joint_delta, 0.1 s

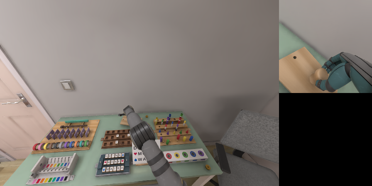R joints -34 54 -22 68 -10 30 46, 643 172 66, 0 0 -100, 97 -23 0, 26, tips 12 19 104, 18 59 105, 3 57 105. Torso joints 509. Base. Camera 30 152 723, 84 -8 -53, -9 -100 0

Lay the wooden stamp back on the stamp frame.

R483444496516495541494485t501510498i500493498m500498499
